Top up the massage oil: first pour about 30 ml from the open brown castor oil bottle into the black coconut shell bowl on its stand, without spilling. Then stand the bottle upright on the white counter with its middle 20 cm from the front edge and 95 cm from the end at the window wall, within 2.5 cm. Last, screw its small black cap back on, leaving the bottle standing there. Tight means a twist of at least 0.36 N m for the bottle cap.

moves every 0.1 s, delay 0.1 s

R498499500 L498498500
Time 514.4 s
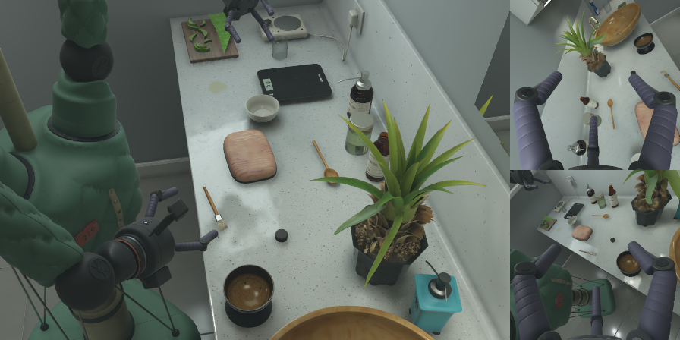C547 R472691395545546576588492453102e379614380 L507683529543532416410519461102e433602540

L503504498500499500500
L510513496500496501500
L521526493500492501500
R499498500 L530537491499487502500
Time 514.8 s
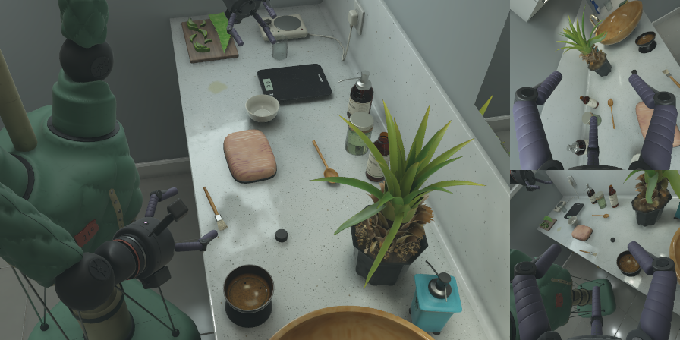C547 R472691395545546576588492453102e379614380 L509685529545532417411518459102e434603540

L537546489499483503500
L540551488498480503500
L542553487498478503500
L542554487498478503500
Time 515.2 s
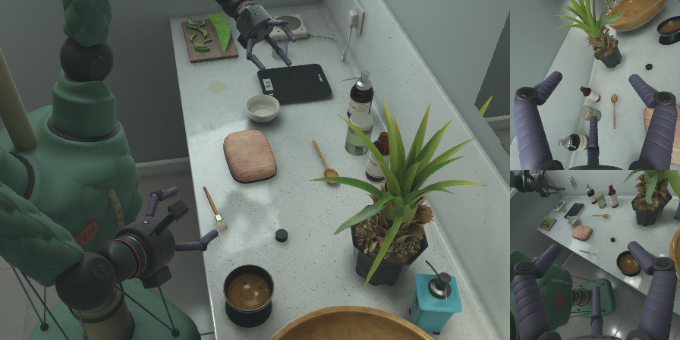C547 R473691395545546576588492453102e379614380 L522701525559532426419515443102e441608544

L543554487498478502500
L543555487497477502500
L542555487497477501500
L542555488497477501500
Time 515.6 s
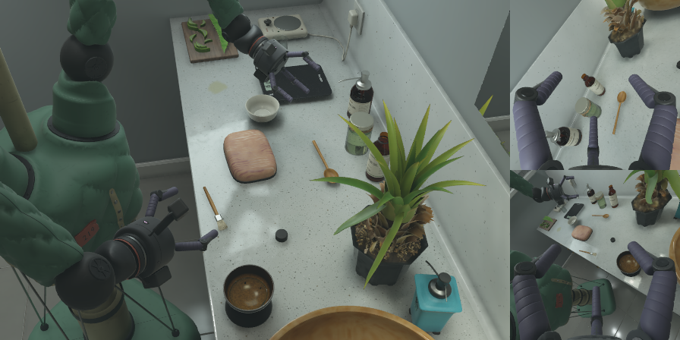C547 R473691395545546576588492453102e379614380 L537720520574532441436511424102e454619547

L542554488496477501500
L542554488496478500500
L543554488495478499500
L543554489495478499500
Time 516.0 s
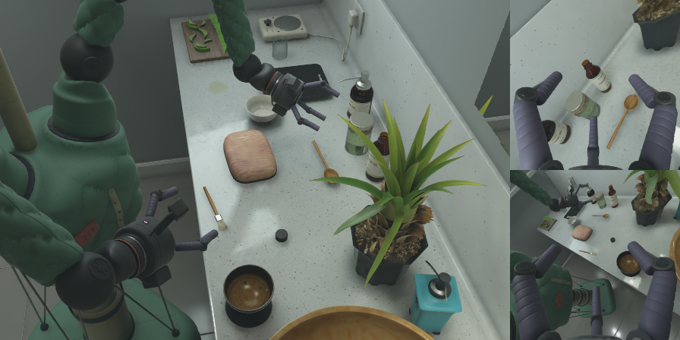C547 R473691395545546576588492453102e379614380 L552738516587530460456506410102e468635545

L543552489495479499500
L541549490496482498500
L536541492497487498500
L529532494499491499500
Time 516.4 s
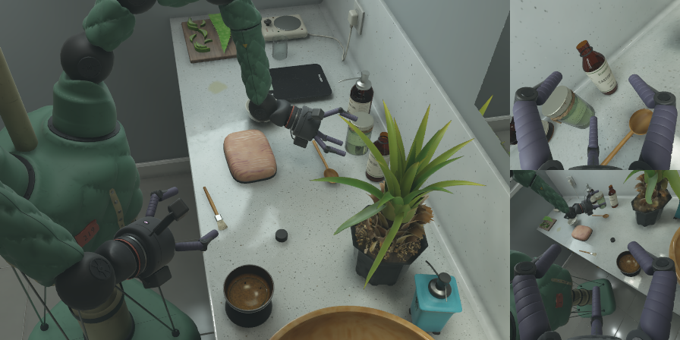C547 R473691395545546576588492453102e379614380 L566756512594527478477501403102e482655538

L519520496
hold
hold
L500498500
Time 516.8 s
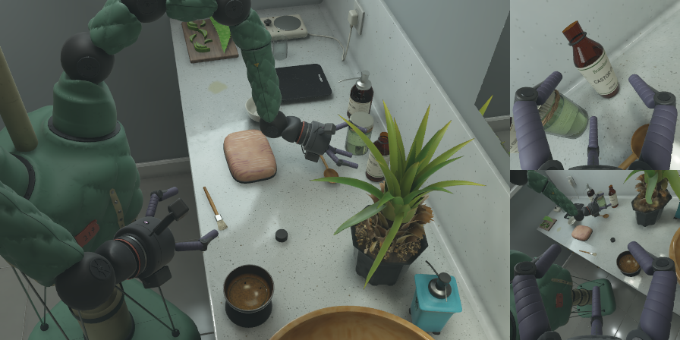C547 R473691395545546576588492453102e379614380 L573764511595526483483500402102e487665534

hold
hold
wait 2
L498496500
hold
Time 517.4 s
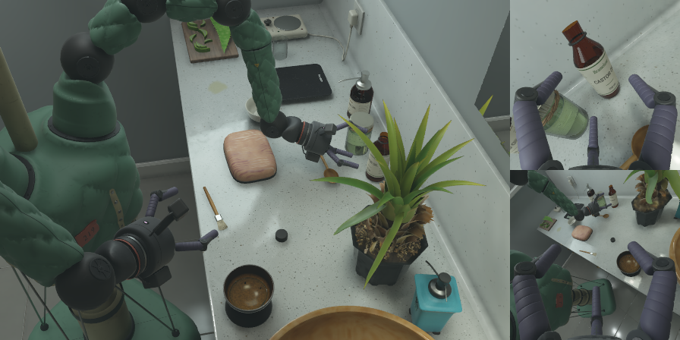C547 R473691395545546576588492453102e379614380 L573764511595526483483500402102e487665533

L498496500
hold
hold
L507498499
L516499498
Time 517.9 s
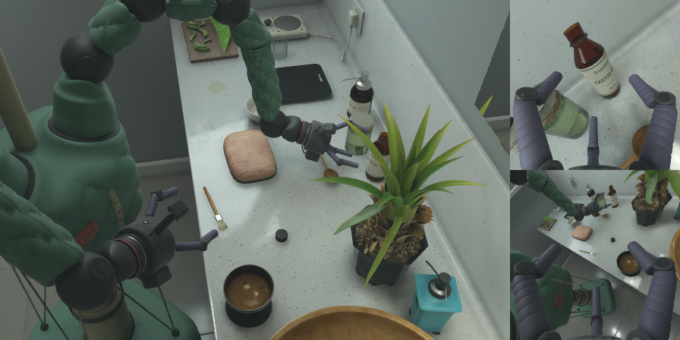C547 R473691395545546576588492453102e379614380 L573763511595526483483500401102e487665533

L526501497
L531503496
L530502496
L526502496
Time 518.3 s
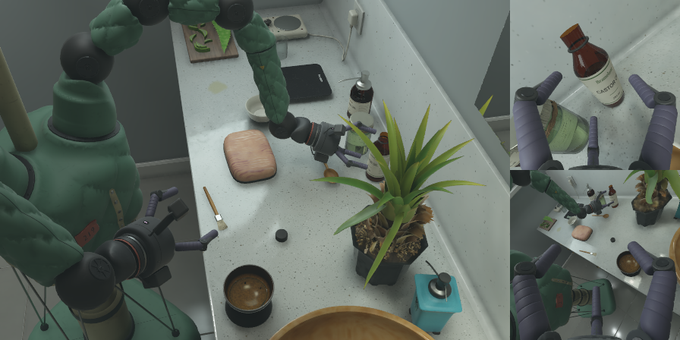C547 R473691395545546576588492453102e379614380 L580764510595526483483500402102e489668532

L520502496
L516503496500500500491
L510502497
L504501498
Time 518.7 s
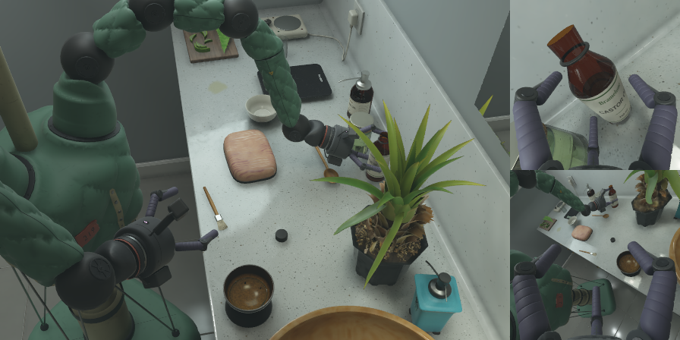C547 R473691395545546576588492453102e379614380 L589766509595526483483500402102e491672529

hold
hold
L498499500500500499460
L498499500500500499460
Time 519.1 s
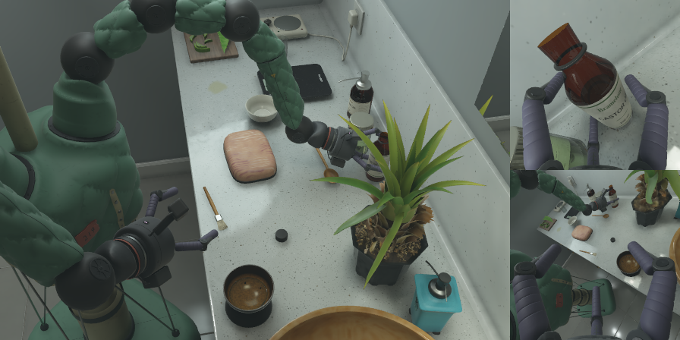C547 R472691395545546576588492453102e379614380 L590767509595526483483500402093e492673529

L499499500500500500460
L499498500500500500490
L499499500500500500490
L499499500500500500490
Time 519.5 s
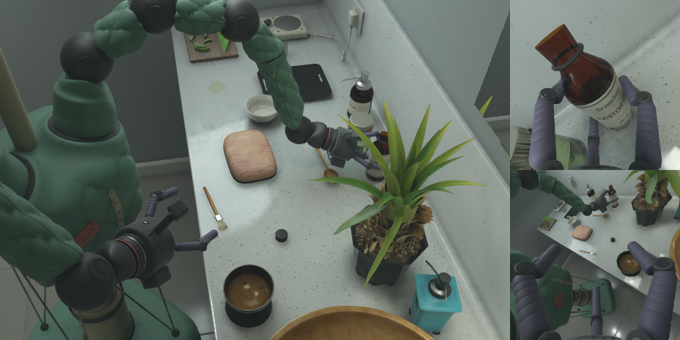C547 R472691395545546576588492453102e379614380 L590767509595526483483500402077e492673529

hold
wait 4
L491493500
L481486499
L468478494500502500500
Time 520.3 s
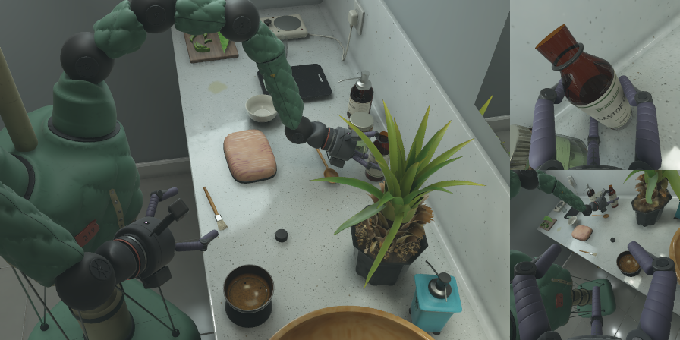C547 R473691395545546576588492453102e379614380 L589767508595526483483500402077e492673529

L459470487500505499500
L452471474500510499500
L450473464500515499500
L451478455502518498500
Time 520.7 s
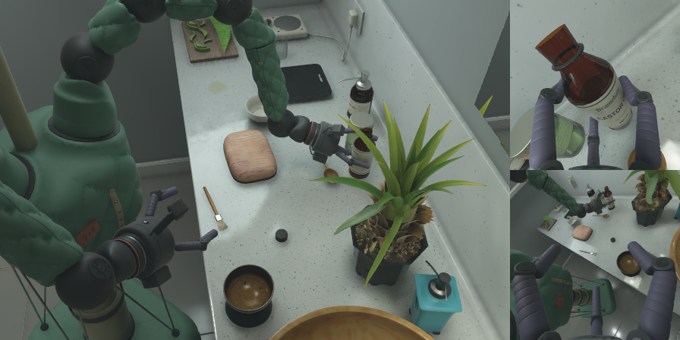C547 R472691395545546577588492453102e379614380 L575759503594526477476501403077e488663531

L454481450505520497500
L459484450509519495500
L464486452512518493500
L469488455515516491500
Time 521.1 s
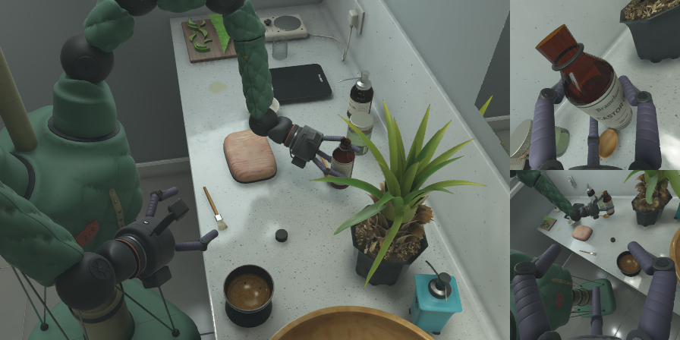C547 R473691395545546576588492453102e379614380 L561754488588526460456508410077e484656530

L472489458516515490500
L475489459516515489500
L476489459515514488500
L476491459515514488500
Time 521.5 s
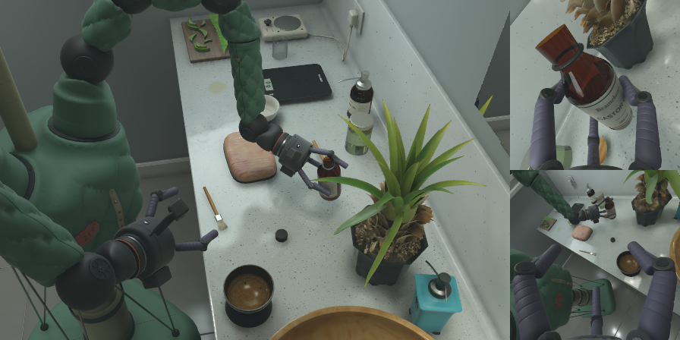C547 R473691395545546576588492453102e379614380 L552751473582525449444530423077e483653525

L477490459515514487500
L478490460514514487500e503498484
L478490459513514486500
L478490459513514486500
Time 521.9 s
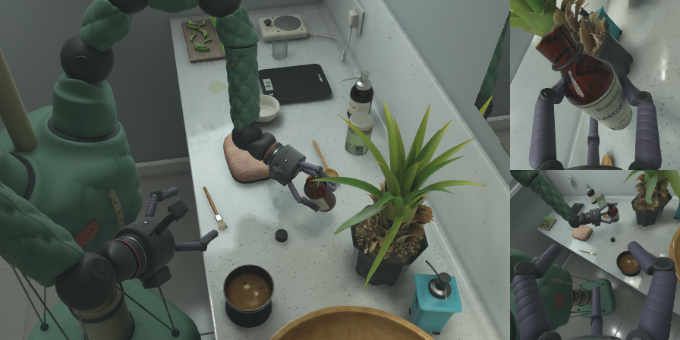C547 R472691395545546576588492453102e379614380 L544749460577522441439550439077e482652520

L478490459513514485500
L479489459512514484500
L479489459511513484500
L479490459510513483500
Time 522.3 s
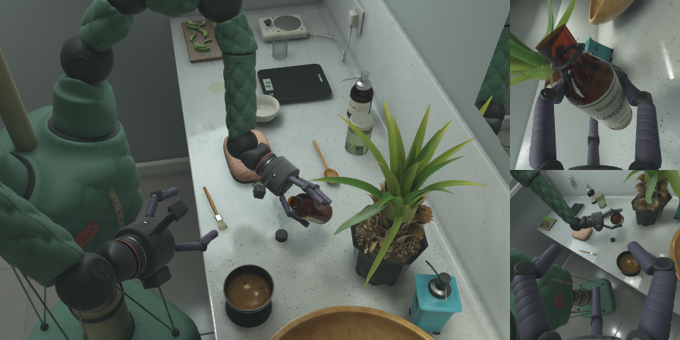C547 R472691395545546576588492453102e379614380 L537746446571519432441569458077e483651514

L477490458510513483500
L476490457510511482500
L474490456510509481500
L473491457510506481500
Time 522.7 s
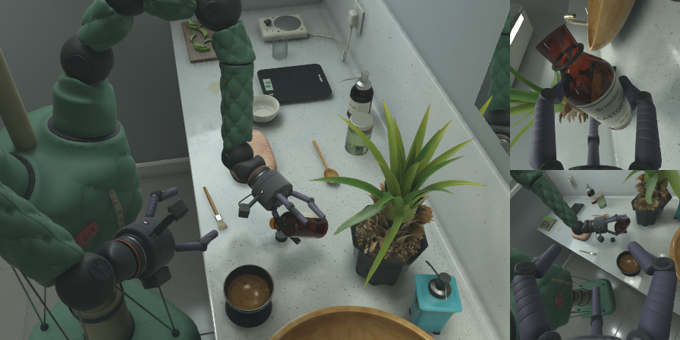C547 R472691395545546576588492453102e379614380 L530743431564514424452584475077e482652507

L472492459509504482500
L473495466507502485500
L476497475505501489500
L484498486
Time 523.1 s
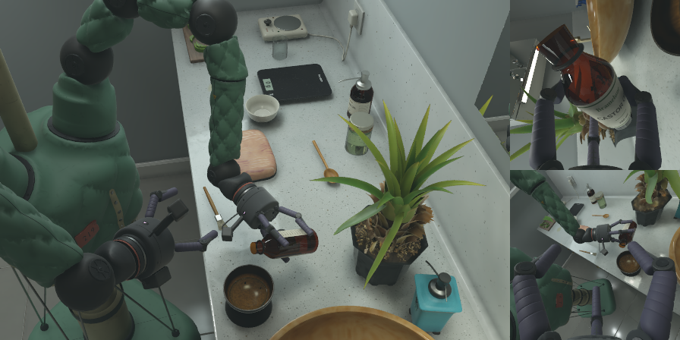C547 R472691395545546576588492453102e379614380 L521742418563509423469594486077e480654497

L492498494
hold
hold
L499497500502500495500
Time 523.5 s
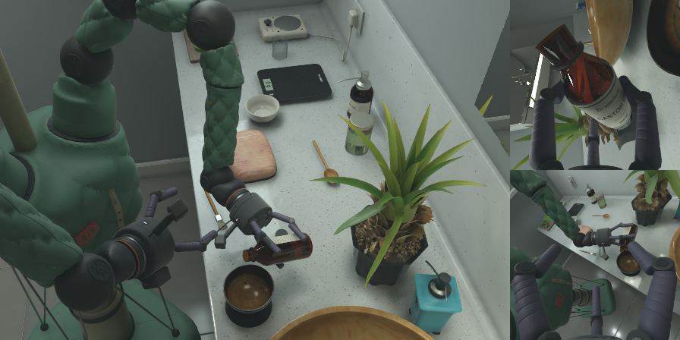C547 R472691395545546576588492453102e379614380 L519742415563508423472595487077e479655493

L499497500505500490500
L499497500507500485500
L498497500507500484500
L498498500507500484500
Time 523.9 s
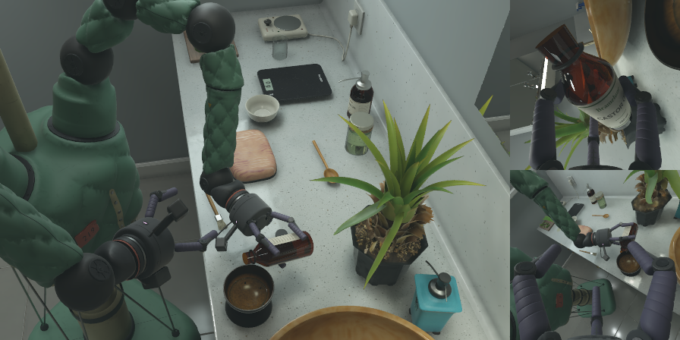C547 R472691395545546576588492453102e379614380 L519742415564505423483598493077e479656493

L498497500506500486500
L498498501504500491500
L498497501502500495500
L499498501
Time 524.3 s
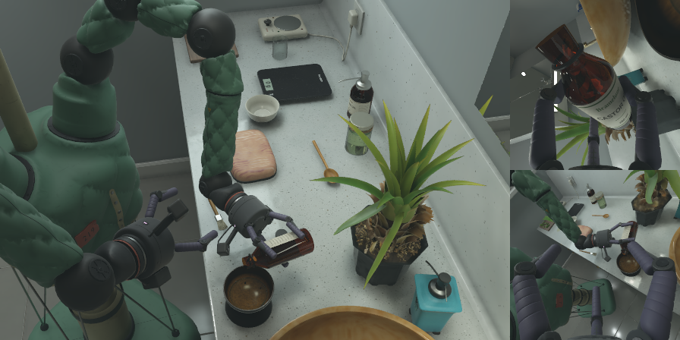C547 R472691395545546576588492453102e379614380 L518741415564501423498600499077e479659492

hold
hold
hold
L499497500500500499500
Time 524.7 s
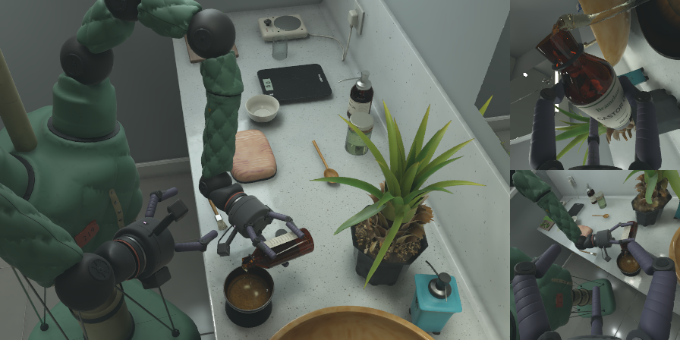C547 R472691395545546576588492453102e379614380 L518741415564500423499600500077e479659492

hold
L499498500501500499500
L499498501
hold
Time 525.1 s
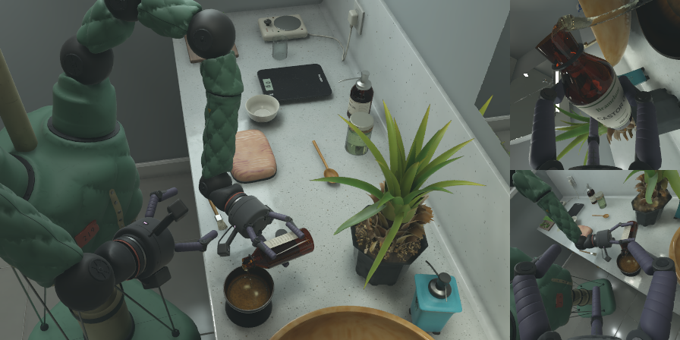C547 R472691395545546576588492453102e379614380 L518741415564500423500600500077e479659492

hold
L499498501500500499500
L499498500
hold
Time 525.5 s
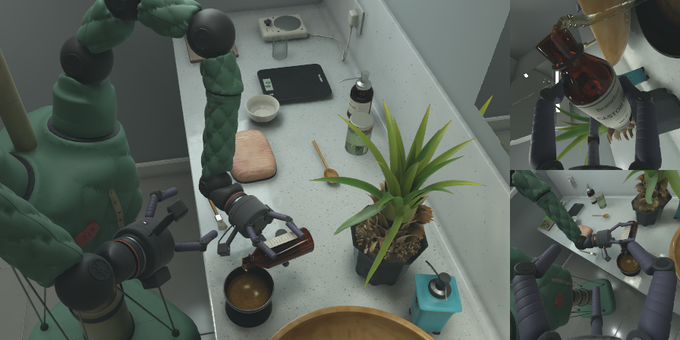C547 R472691395545546576588492453102e379614380 L518741415564500423500600501077e479659492

hold
L499497501500500499500
hold
L499498501
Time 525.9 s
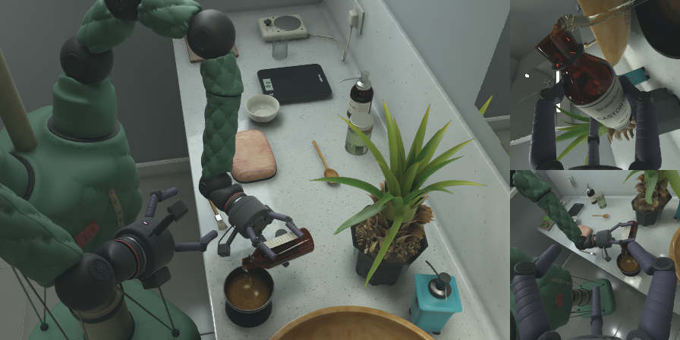C547 R472691395545546576588492453102e379614380 L518741415564500423501600501077e479659492

hold
L499498500501500499500
hold
hold
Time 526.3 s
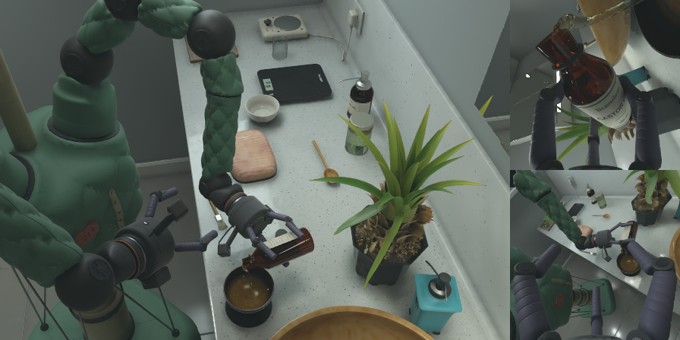C547 R472691395545546576588492453102e379614380 L518741415564500423502600501077e479659492

hold
hold
hold
L500498501497500505500
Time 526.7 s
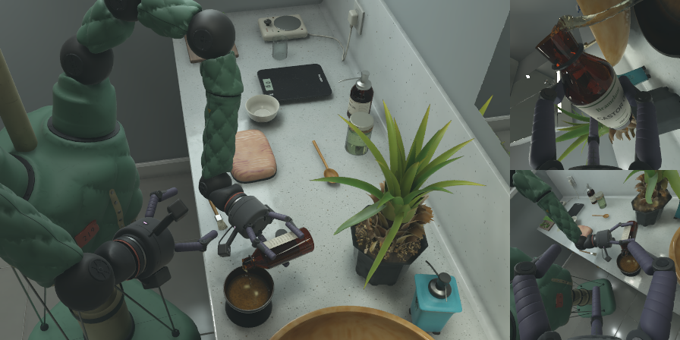C547 R472691395545546576588492453102e379614380 L518741415564500423502600502077e479659492

L500498501495500510500
L501498502493499515500
L500499502492500517500
L500499501492500517500
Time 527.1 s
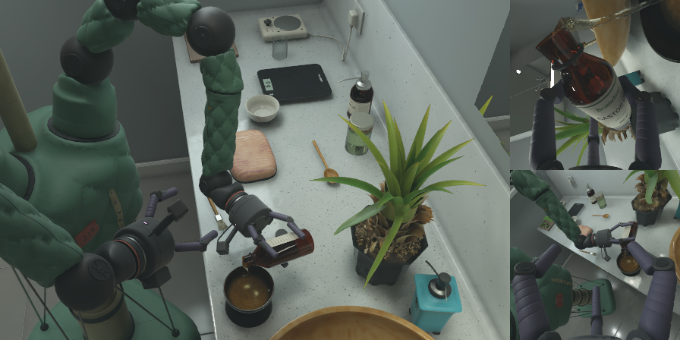C547 R472691395545546576588492453102e379614380 L519741415564503423490599496077e479658492

L499499500492500516500
L500498500494500511500
L499498500497500506500
hold
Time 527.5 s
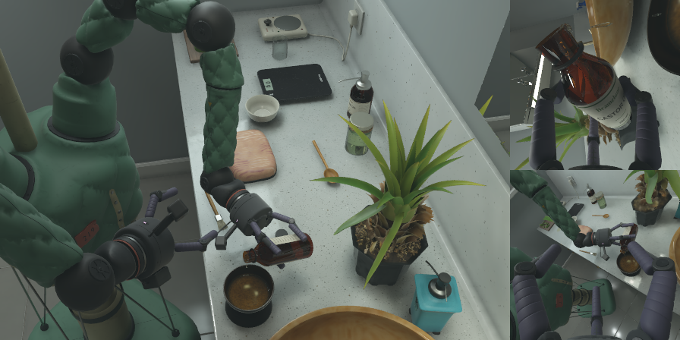C547 R472691395545546576588492453102e379614380 L519742415563508423473596488077e479655493

hold
L499497501
hold
hold
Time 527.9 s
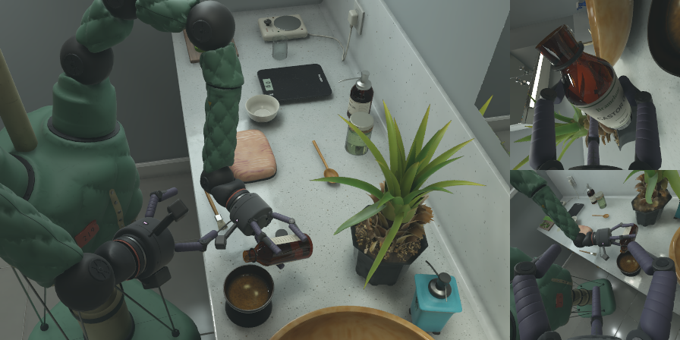C547 R472691395545546576588492453102e379614380 L519742415563508423472595487077e479655493

hold
hold
hold
hold
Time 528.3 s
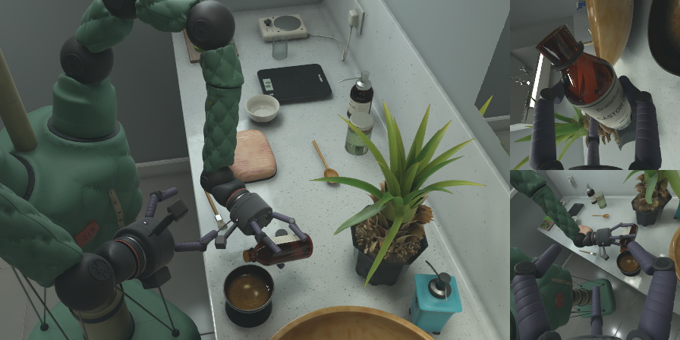C547 R472691395545546576588492453102e379614380 L519742415563508423473595487077e479655493

hold
hold
R500500502498497498500 L498498502498500504500
R501502504495494496495 L496498505496500508500
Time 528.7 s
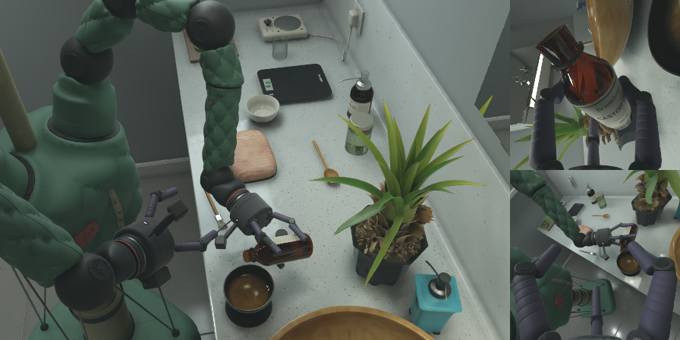C547 R472691395545546576588492453102e379614380 L519742415563508423472595487077e479655493

R502505506491489494500 L495499510494499513500
R504508508488486493493 L494500515492497516500
R506511511487484492500 L495501522491494518500
R508514513487483491492 L496501527490491518500
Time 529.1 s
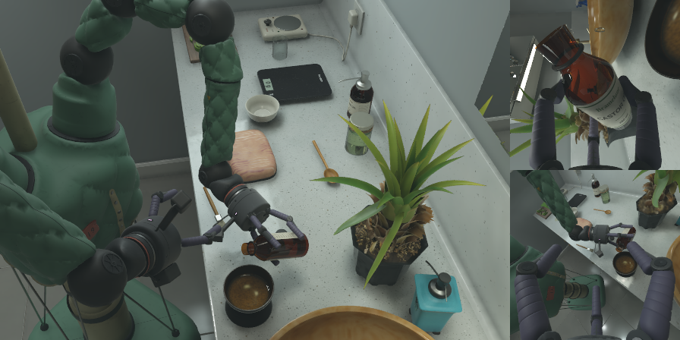C547 R474693397538551577592481466096e382614380 L517742418563512423458589480077e479653495

R509516516487482490500 L499502532490489517500
R510518517486482490500 L501503535490487516500
R512520520486482490497 L504503538489486515500
R515523522486482491495 L505504540489485515500
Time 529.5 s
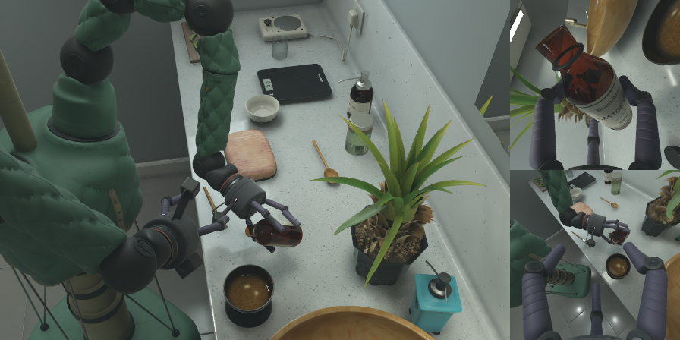C547 R477699402529559575594467490090e388616381 L517743429569517430445576464077e478650499

R517525524487482491500 L507503542488485514500
R518527526487481491500 L508503542488485514500
R520528528487481490497 L508503543487485513500
R520529529487481490495 L508502543487485513500
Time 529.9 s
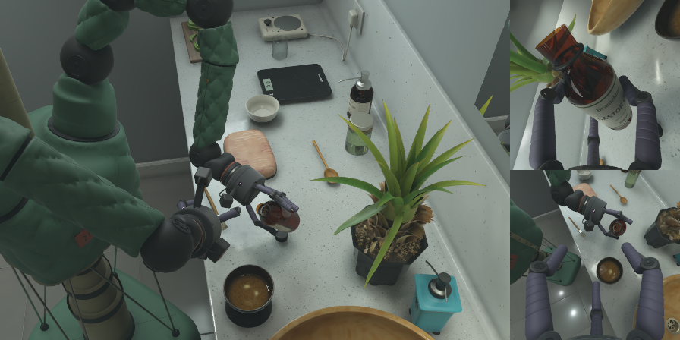C547 R483708410519568571589458516085e397620384 L520745443577521440441559445077e478650505

R521530529487482491500 L507501543486486512500
R520530529486482491500 L506500542486486512500
R520530528486482492497 L505500543485486511500
R520529528486481492495 L504500543485485510500
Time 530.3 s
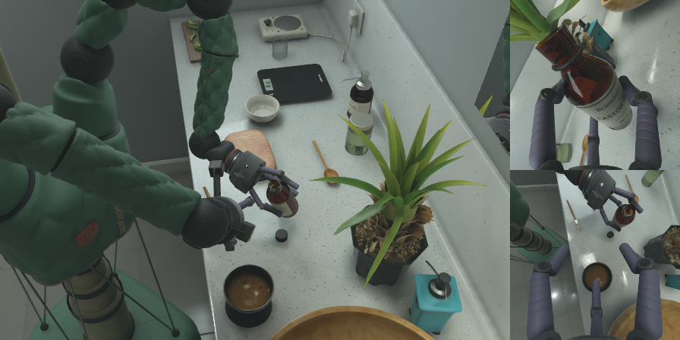C547 R491719420512577563578454542080e408624390 L523746457583524450445540427077e478649513

R521529528487481492500 L502501543484485509500
R521529528487481492500 L499501542484485509500
R520529527487481493500 L496503543484485508500
R520528526486481493495 L492508542484485507500
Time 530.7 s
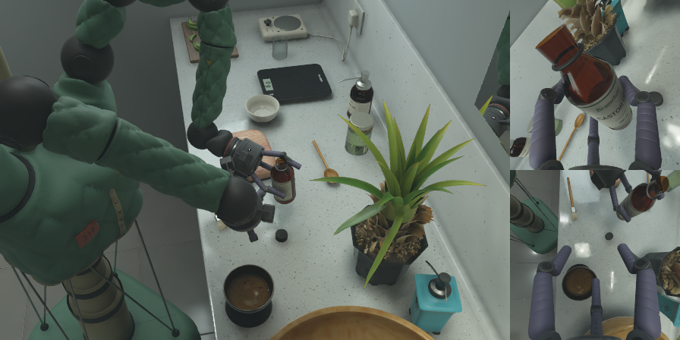C547 R498730429506585552562456565077e419630398 L524747472588525460455519413077e477649520

R519528526486481493500 L487521539486485506500
R519529526486481493500 L484533534489485504500
R519529526486481494500 L486539524493489502500
R519529525486481495495 L489537513497493501500
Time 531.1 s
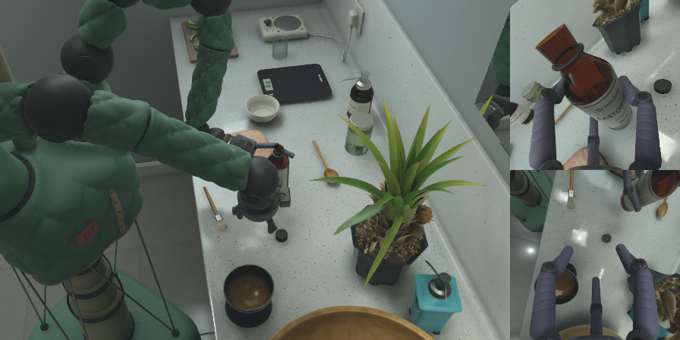C547 R506740438502592538542464583072e428636407 L520755485592526472470502405077e477655526

R519529524486481495500 L493529505
R518529523486480495500 L496521501
R517529522486480496500 L497511500
R515528520485480496495 L498504500
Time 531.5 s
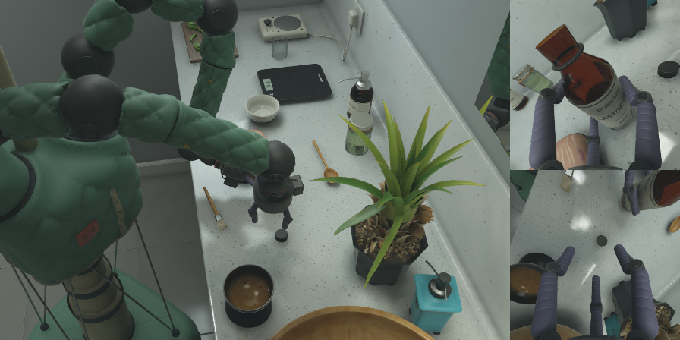C547 R513750446500597523520477595067e436645419 L518766487593526475474501403077e479668527

R514528518486481497500
R512527515486482497500
R508526511489485498500
R506522507491488498500
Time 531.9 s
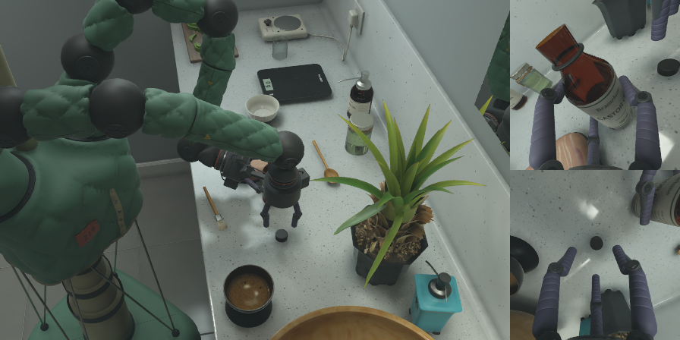C547 R518760452499600507497493600062e442656430 L518767487593526475474501403077e480669527

R503514504
R500506502497496499497
hold
R498499500
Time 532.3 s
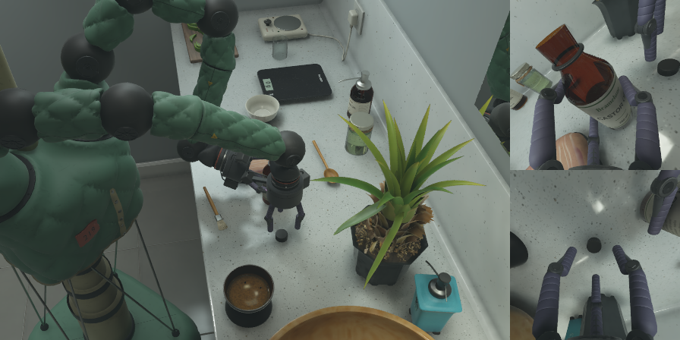C547 R519765454500600500489500599062e444662435 L518767487593526475474501403077e480669527

hold
hold
hold
hold
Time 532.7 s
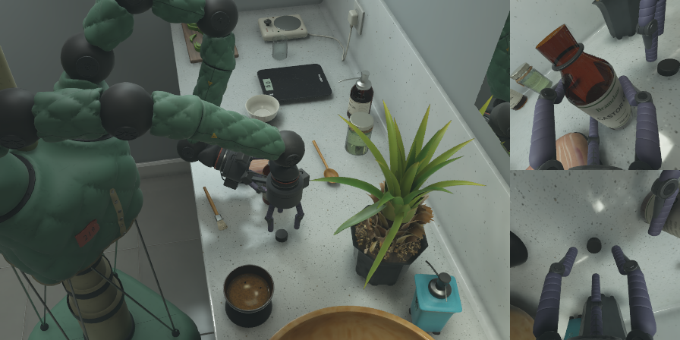C547 R519765454500600500488500599059e444662435 L518767487593526475474501403077e480669527

hold
hold
R498497499
R497496499
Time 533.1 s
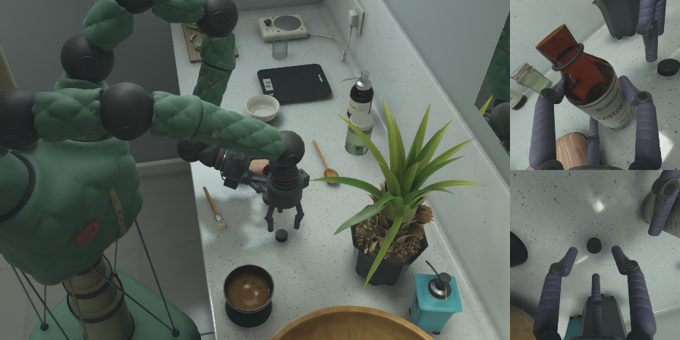C547 R519766454500600500488500599059e444662435 L518767487593526475474501403077e480669527

hold
hold
hold
R498507500
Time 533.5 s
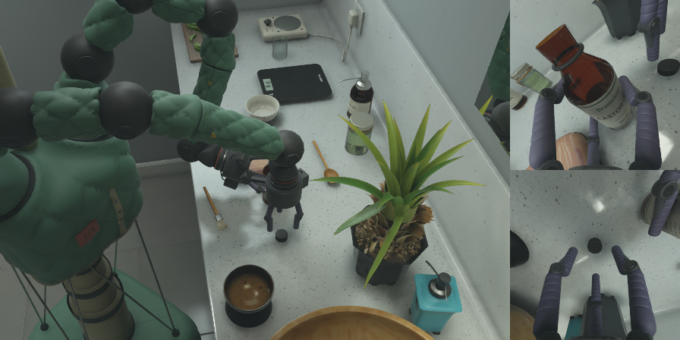C547 R518765454500600500488500599059e444661435 L518767487593526475474501403077e480669527

R498517500
R497526500
R498528500
R498524500
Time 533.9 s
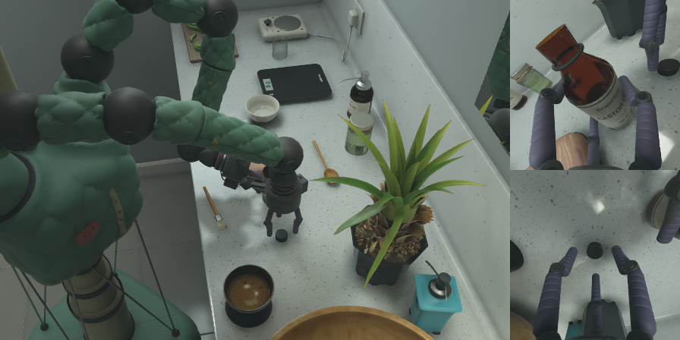C547 R518771454500600500488500599059e445664435 L518767487593526475474501403077e480669527

R498520500500500500493
R499512500
hold
hold
